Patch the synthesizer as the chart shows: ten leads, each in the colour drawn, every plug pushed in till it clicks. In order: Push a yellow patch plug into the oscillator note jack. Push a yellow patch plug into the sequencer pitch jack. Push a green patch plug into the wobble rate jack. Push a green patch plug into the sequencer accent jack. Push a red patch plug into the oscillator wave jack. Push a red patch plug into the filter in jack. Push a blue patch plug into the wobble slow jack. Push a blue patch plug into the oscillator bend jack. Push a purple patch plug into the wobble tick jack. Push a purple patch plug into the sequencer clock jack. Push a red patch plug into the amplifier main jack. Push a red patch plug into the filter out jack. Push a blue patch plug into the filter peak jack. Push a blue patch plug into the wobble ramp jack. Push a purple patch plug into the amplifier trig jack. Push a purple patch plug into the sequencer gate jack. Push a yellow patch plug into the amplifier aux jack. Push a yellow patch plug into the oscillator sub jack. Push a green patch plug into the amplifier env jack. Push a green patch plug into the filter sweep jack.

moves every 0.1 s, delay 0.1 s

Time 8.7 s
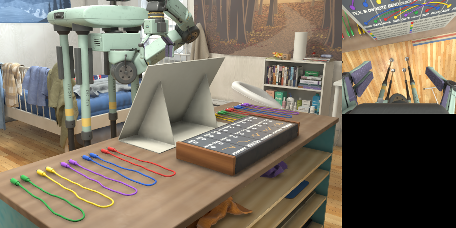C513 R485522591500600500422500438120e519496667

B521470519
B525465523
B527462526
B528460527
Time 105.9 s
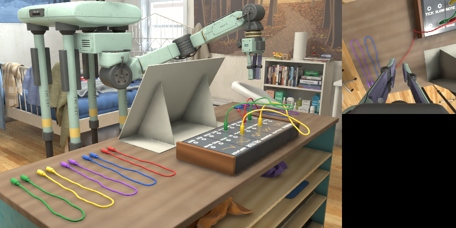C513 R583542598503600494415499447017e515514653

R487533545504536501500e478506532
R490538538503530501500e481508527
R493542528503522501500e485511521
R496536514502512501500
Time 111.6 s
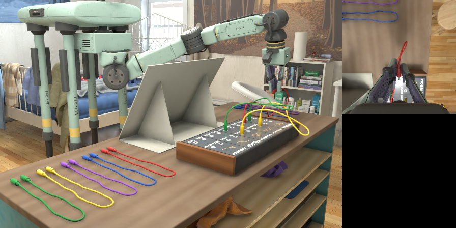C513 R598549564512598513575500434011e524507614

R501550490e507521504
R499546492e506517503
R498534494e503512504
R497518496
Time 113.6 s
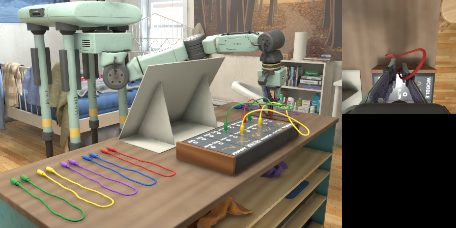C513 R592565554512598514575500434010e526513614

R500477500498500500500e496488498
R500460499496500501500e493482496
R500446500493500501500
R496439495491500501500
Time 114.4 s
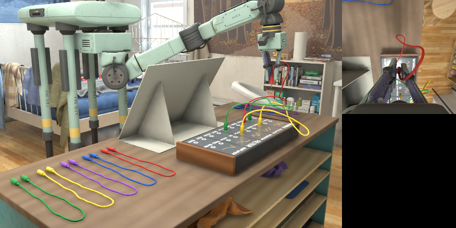C513 R589533549509600499575493434010e522501609

R460495448e496494479
R458500445499500501500e496497475
R459501446e495498471
R459501446499500502500e494499467
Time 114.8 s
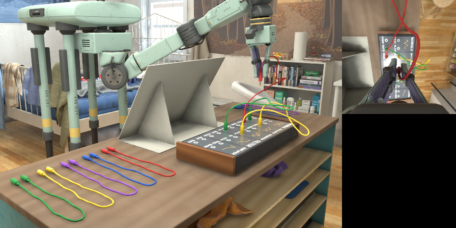C513 R572529528508600497575492434010e520498600

R459502447e493500465
R461512450502500500500e493503464
R466526455505500499500e493508465
R476542468508500498500
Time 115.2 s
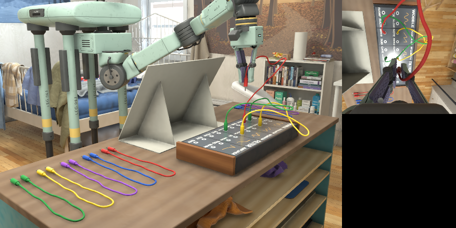C513 R556531506507600498575494434010e517498586

R488549483509500497500
R496544495508500497500
R499532499506500497500
R499517500
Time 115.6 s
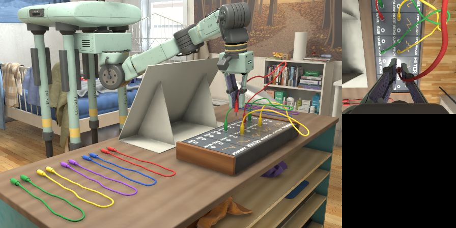C513 R549549497510599510575499434010e517505576

hold
hold
hold
hold
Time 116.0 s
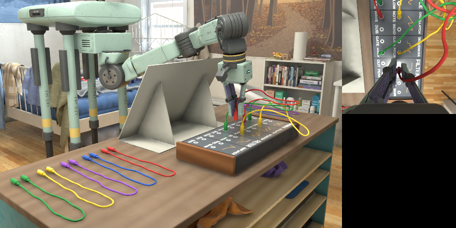C513 R549553497512598512575499434010e517506576

hold
R500502500e498495499
R500508499501500500500e495491498
R500514499e493488498
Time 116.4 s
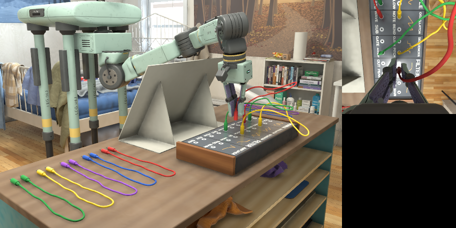C513 R549554497512599512575499434010e517506576

R501517500e494489500
R502512501e496491501
R501505501e498495501
R500501500
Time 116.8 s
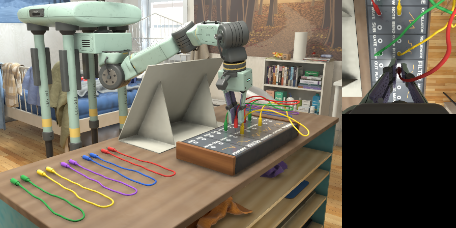C513 R549559497512598513575500434010e515502575

hold
hold
hold
R499502500500500501500
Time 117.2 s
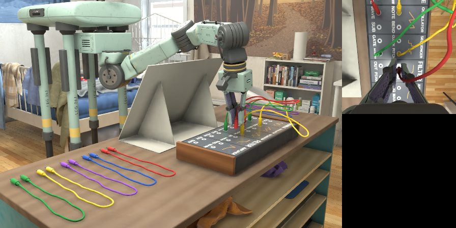C513 R549560497512598513575500434010e514501575

R499505500
Re504507502
hold
hold
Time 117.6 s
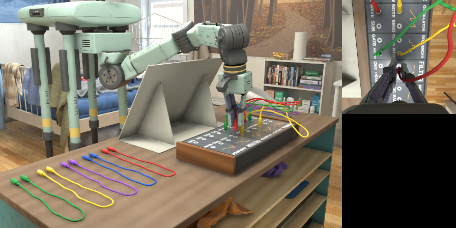C513 R549561497511598513575500434010e515503575

hold
hold
hold
hold
R501502500501500499500
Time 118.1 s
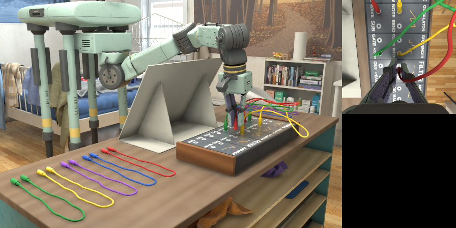C513 R549561497511599513575500434010e516503575

R501505499502500498500
R500508499
R500508500502500499500
R500507500501500500500
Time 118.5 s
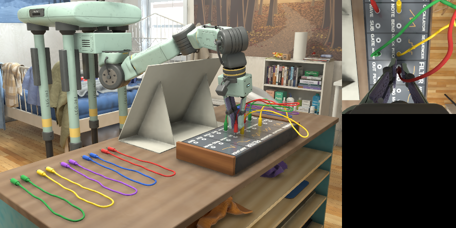C513 R549563497513598515575500434010e515504574

R500507500
R500508500
R500509500
R500507500
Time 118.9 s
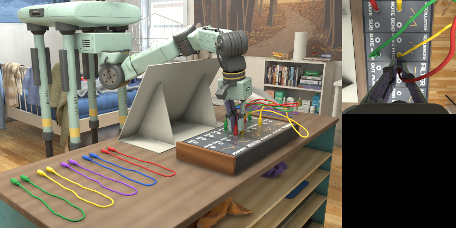C513 R549565497513598516575501434010e516505574

R500508499
R500510499
R500511499
R501511500
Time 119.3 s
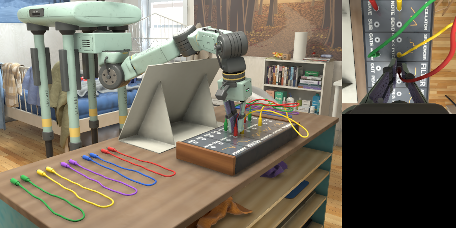C513 R549566497513598516575501434010e516506574

R501509500
R500510500
R500511499
R500512499
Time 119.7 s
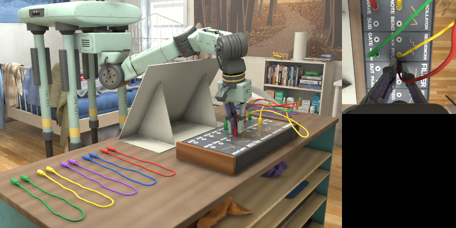C513 R549567497513598516575500434010e516506574

hold
hold
R501504499
R501507500500500500520e504506501
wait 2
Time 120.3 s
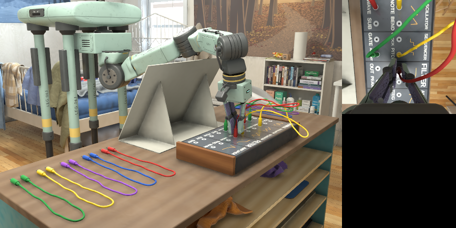C513 R549567497513598516575501434013e517507574

R499499500
hold
hold
R500499499
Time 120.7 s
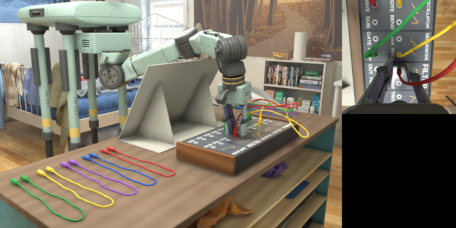C513 R549568497513598516575500434030e517508575

R495493494
R490483489
R491466490
R496451495
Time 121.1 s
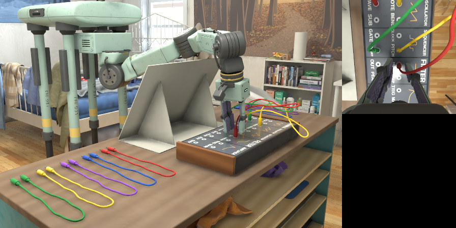C513 R547564494513598516575501434030e516507573

R501444500e485480491
R503445503e485481490
R503455503e487486491
R502470503e491492493
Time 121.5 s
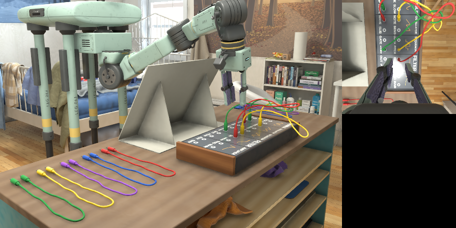C513 R547542494513598515575500434030e511500569

R501484502e495495495
Re498498498
hold
hold
